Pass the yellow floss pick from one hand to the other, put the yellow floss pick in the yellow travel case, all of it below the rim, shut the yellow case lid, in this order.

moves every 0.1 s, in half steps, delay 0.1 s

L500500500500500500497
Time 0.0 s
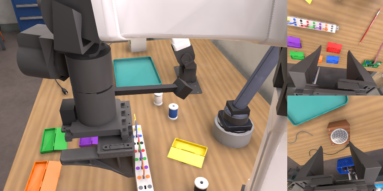C535 R456595441502600499506499400075 L494586321501600501505501400075

L499502510502508501500
L496506528503520503493
L494510548505538506500
L493514571506556508493
L493514584508570509500
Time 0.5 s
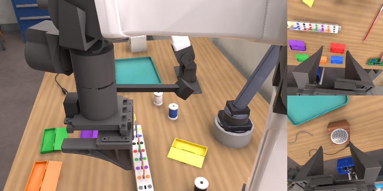C535 R456595440502600499506499400075 L494587325499600502492502400059

L495512593509576511494
L497512593509576511500
L497512593509576511494
L497512593509576511500
L496512595509578511494
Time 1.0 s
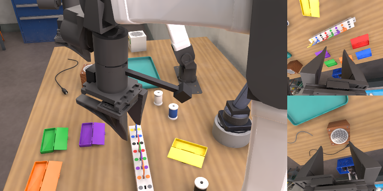C535 R456595440502600499506499400075 L493590343495599509441505419047

L499514594509578511500
L501514594509576511492
L501516594509576511500
L501520594509576511495
L502530578506564508500
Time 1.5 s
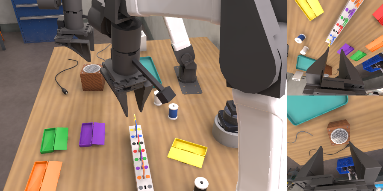C535 R456595440502600499506499400075 L494593362495598518407502463028

L503544551503542503500
L502540528502524501500
L502528513
hold
hold
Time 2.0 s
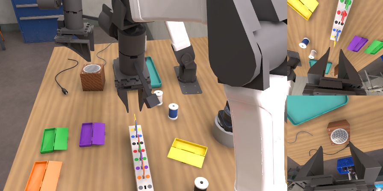C535 R456595441502600499506499400075 L494598370496598522401499486028

L506512502499504498494
L501514502502506499500
L499516504508508500489
L499520504510508501500
L501524502
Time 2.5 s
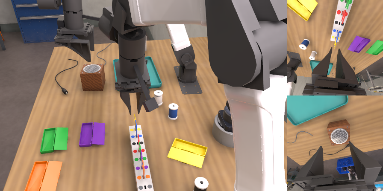C535 R456595441502600499506499400075 L493601370497597524401500489017

L499524502504504501500
L498526501502502501500
L498518499
L498512499501502498497
hold
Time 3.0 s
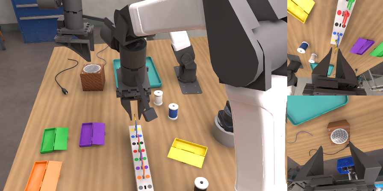C535 R456595441502600499506499400075 L494606371498597525400500491016

hold
hold
L499506498498500499486
hold
hold
hold
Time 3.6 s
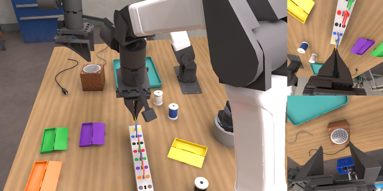C535 R456595440502600499506499400075 L494606371498597525400500491001

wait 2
R508496488495490503500 L501482498502500501500
R518490474488478507492 L500454500
R535484454479464513500 L501424498503502503500
R546476437472450517495 L504404495505504506500
R551472428469442520500 L509412492510516516500
R554472424467438519496 L514428489517528528500
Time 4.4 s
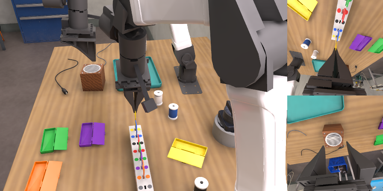C535 R460594434498599490523490403062 L494597371498597526400500492001

R558476426466438517500 L522448490524542539500
R561478424466438517495 L528468490527548544500
R562482425466438517500 L530482490528552544500
R563482423467438519496 L530488490528552544500
R563486423467438519500 L530492490528554546500
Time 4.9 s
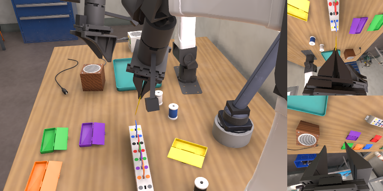C535 R472589418496593464565475428053 L498587369484588545405474517001

R561486422465438519496 L530492490530554547500
R560488426466438517500 L528496490530552547500
R562490427465438519496 L527500487530550547500
R562490427465438519500 L529504488530550547500
R562490427465438519496 L531506488528552546500
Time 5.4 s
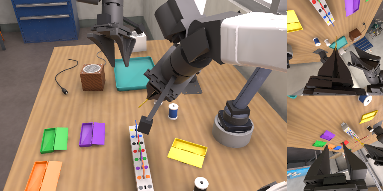C535 R485587403507582443592473472041 L503585366479569569431439539001

R562490427465438519500 L529508486527552548500
R562490427465438519495 L529506486528550546500
R562496425466442517500 L525506487524540539500
R560502426468448515500 L519504491519530529500
R548512439480464511500 L512504495511518518500
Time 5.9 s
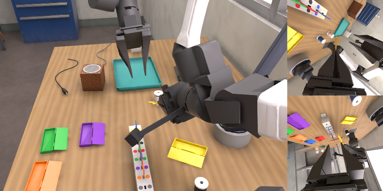C535 R497585387526569432596484522032 L509586364489547588471414542001

R530518455
R517516472
R508512486498498501497
R504506495500500500497
hold
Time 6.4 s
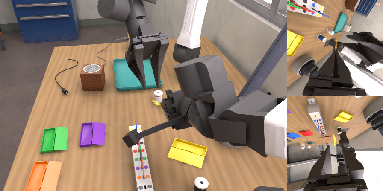C535 R504588379534564431592492537030 L511586363492542590480411540001

hold
hold
R505510489504496495495
R506520479505492489490
R507526469506492487500
R506526466503494489500
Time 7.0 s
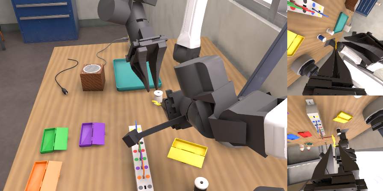C535 R505589377537564433591489539019 L511586363492542590480411540001

R509524471502496494500
R507524477501498496500
R507518485
R506516494502500499497
R504514499503500497497
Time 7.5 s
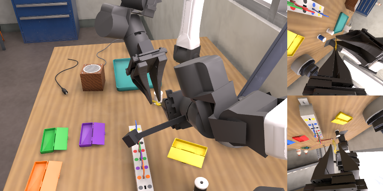C535 R506594373541564435590484541019 L511586363492542590480411540001

hold
R502510501502500499484
hold
hold
hold
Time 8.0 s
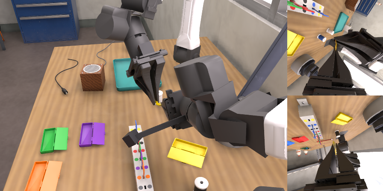C535 R506595372541564435590483541007 L511586363492542590480411540001

hold
hold
L499502498501500502515
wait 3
L500494492501500502503
L502482480
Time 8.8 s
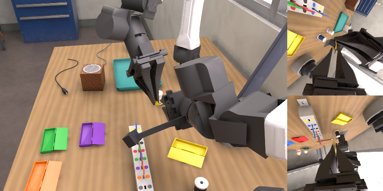C535 R506595372541564435590483541007 L511587363492542590480411540016

R507510498504494501500 L519484464496498501508
R512512495508486507500 L544496453485496500500
R519516491513476512500 L559510451479492502506
R521516487513472519500 L565528459475492501500
R521516485513468521500 L562538469475492501500
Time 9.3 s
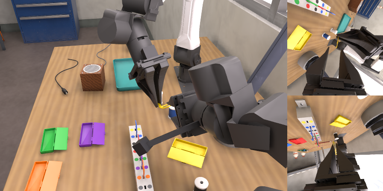C535 R508596372544568441587484546007 L517587356490548587479413546033

R522516488513468521500 L556536473479492500500
R522516488513468519500 L553542476477492499504
R524518490515468519500 L551556476473492500500
R524518490515468519500 L549562475471492500500
R524518490515468519500 L549562475470492501500
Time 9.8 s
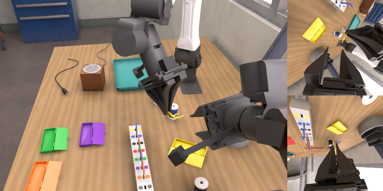C535 R513600369545579457577491564007 L529594351486561578477422558037

R527520487516462522500 L554564474472492502500
R534526483521452527500 L563576471470490503500
R541536481524444532500 L563576471472490504500
R541548481526442533500 L554560479479492502500
R533558487521452527500 L535536488
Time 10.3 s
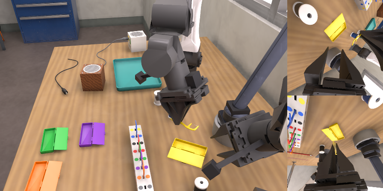C535 R519605366538590481556494583007 L542607346481576563473435571037

R522562496516470517500 L519520493
R513548498508484509500
R506532500
hold
hold
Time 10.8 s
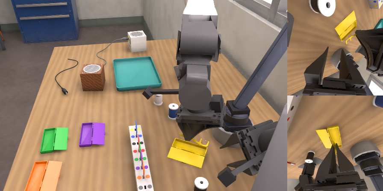C535 R524614364529596496538492592007 L546612345480579558472438574037

hold
R494524506504498499500
R489534509
R491542510
R491540510504500501500
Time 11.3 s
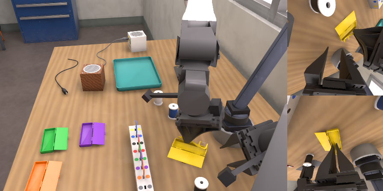C535 R523617365529596498537490592007 L546612345480579558472438574037

R494536506
R494532505
R494524505
hold
R496514505
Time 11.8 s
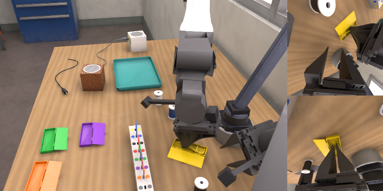C535 R523622366529596498538490592007 L546612345480579558472438574037

hold
R496514505502500501510
R496514505502500501506
hold
hold
R498510508502500499500 L499502502499498502500
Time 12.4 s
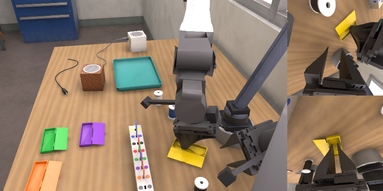C535 R523622365529596498538491592013 L546612345480579558472438574037

R499486502497502491500 L490506505503494505500
R500464500491502481500 L478508510508490507500
R500456508485504466500 L467510519514484510500
R498460514478504456500 L457510525517478513500
R497476518474506448500 L459508525515478513500
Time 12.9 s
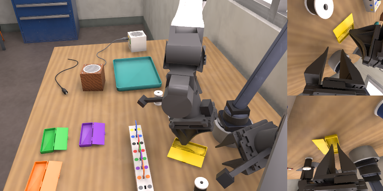C535 R523619367542591494538488592013 L543613347473575561470434569037

R497492524476508447500 L465508521514482510500
R499498518482506461500
R500494508 L486504504
hold
hold
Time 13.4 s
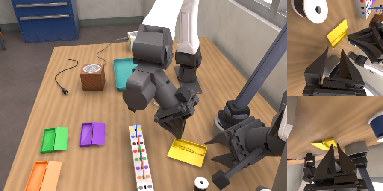C535 R522617370564575482538490592013 L539613351465569563467428560037

R508502500494502500500 L490508497499496504500
R515508500489502501500 L489512497
R513516500491502502500 L486518498501494504500
R511520499498500501500 L485522500
R507514498 L487520502501494504500
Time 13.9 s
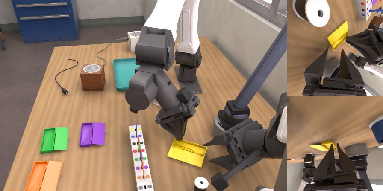C535 R523620370563574479539493592013 L537615350463569562466427560037

L487516500
R504508501501500498500
hold
R506506502
R506506502502500499488
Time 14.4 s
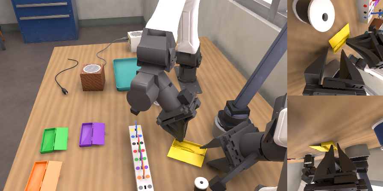C535 R523620370563575479539494592013 L536618351461568562466427559037

hold
hold
hold
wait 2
L495508503502500501500
L494514506502502501500
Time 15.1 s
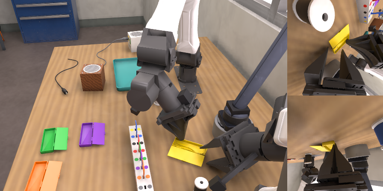C535 R523620370563575479539494592001 L536618351461568562466427559037

L489514507500502500500
L486512506
L482510505
R500500500500500500500 L501500498500500500500
hold
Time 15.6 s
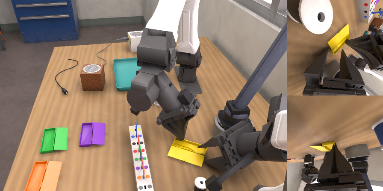C535 R523620370563575478539494592001 L536618352462567563466426558037

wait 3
L498500499
L496498501502500499500
L495498503502502499500
L493498504
L489500501
L487498500
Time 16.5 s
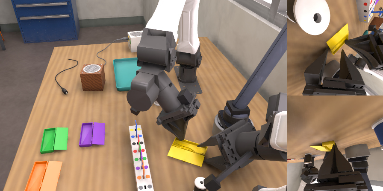C535 R523620370563575478539494592001 L535618353463567564466426558037

L483496493499500502500
L481492486499498504500
L480480483499500504500
L483472488499502504500
L488464498501506502500
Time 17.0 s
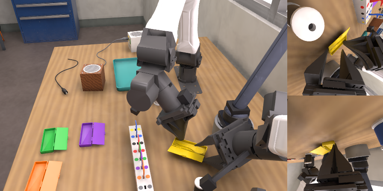C535 R523620370563575478539494592001 L533616352464567565466426558037

L498460514501512502500
L506466529501516502500
L512476537499518502500
L513484539500516500500
L514486538502514501500
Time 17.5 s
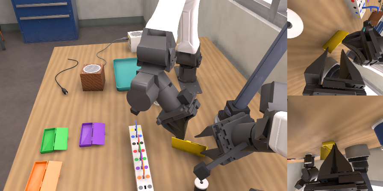C535 R523620370563575478539494592001 L533611355469568567473426562037

L510486528502510499500
hold
L502490513
hold
hold
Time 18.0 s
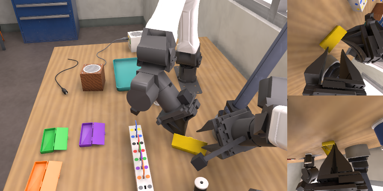C535 R523620370563575478539494592001 L535611358472568568476427564037

hold
R502500501500500500510
R502500501500500500508
hold
hold
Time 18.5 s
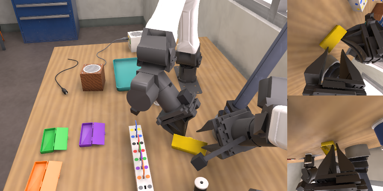C535 R523620370563575478539494592008 L535611358472568568476427564037

R499498502
R487480502498500501500 L502492507
R475460507497500503500 L501496504502502501500
R463432524494500505500 L501500504506502502500
R458410544 L503506505510506501500
R467400567 L500514506510510501500
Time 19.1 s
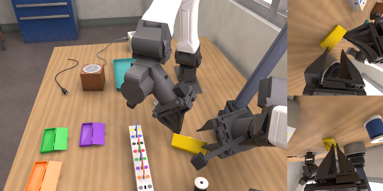C535 R519614373563575478539494592008 L535610358473567569477426563037

R481402578 L502522507504514501500
R491420570 L500524508498512501500
R495440551 L500522506496510501500
R495464530 L501518504
L502516501
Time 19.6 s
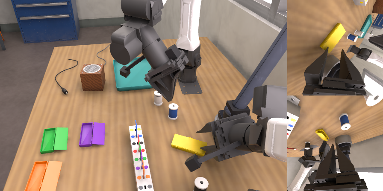C535 R516599386562575477539495592008 L535614360478565572482424563037

R496488505498500501500 L500514500
hold
L501510498
L501510498500500500500
L501512498
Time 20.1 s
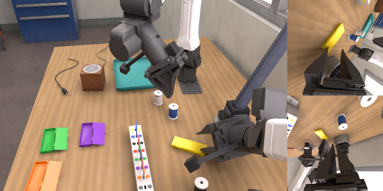C535 R516598388563575477539495592008 L535615361478566572482425563037

L499512498
hold
hold
hold
R496492499497500503540 L499490496500500500500
R496492499498500501540 L497468497500500500506
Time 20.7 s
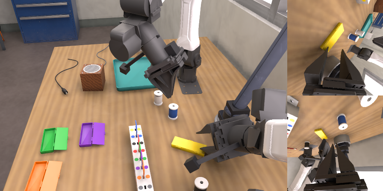C535 R516598388563575477539495592008 L536615361478564573482424562037

R496492499498500501540 L492442491499500498500
R498492499498500501537 L489418488497498497513
L478406477488492492500
L467406463476488491514
L460416452466484488500
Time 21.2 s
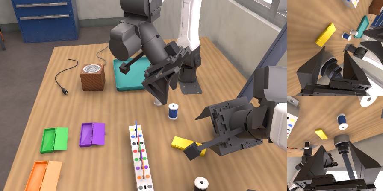C535 R516598388563575477539495592075 L533602358478569569478428565067

L461426449464486487505
L469444457470488489500
L480458471480492492500
L488476484487496494500
hold
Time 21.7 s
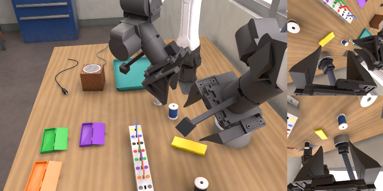C535 R516598388563575477539495592075 L526590350478583551467445577075

hold
L500494500500500500500
hold
hold
hold
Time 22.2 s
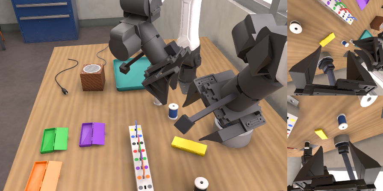C535 R516598388563575477539495592075 L526589349479584550466446577075

hold
hold
hold
hold
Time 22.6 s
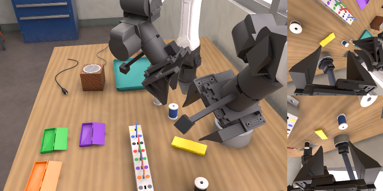C535 R516598388563575477539495592075 L526589349479584550466446577075

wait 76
R498494499
hold
hold
hold
hold
hold
hold
hold
hold
hold
hold
hold
hold
hold
hold
hold
hold
hold
hold
hold
hold
hold
hold
hold
hold
hold
hold
hold
hold
hold
hold
hold
hold
hold
hold
hold
hold
hold
hold
hold
hold
hold
hold
hold
hold
hold
hold
hold
hold
hold
hold
hold
hold
hold
hold
hold
hold
hold
hold
hold
hold
hold
hold
hold
hold
hold
hold
hold
hold
done
